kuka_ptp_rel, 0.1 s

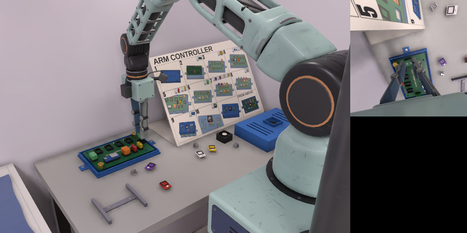R joints -1 61 -7 71 8 49 82, 642 -34 60, -1 0 -100, -100 0 1, 23. Torso joints 408. Base. Camera -210 448 598, 72 -52 -45, -59 -81 -1

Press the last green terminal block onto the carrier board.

PTP_REL {A1 -0.05, A2 0.13, A3 0.01, A4 -0.07, A5 0.01, A6 -0.06, A7 0.05}
GRIP(0.0)
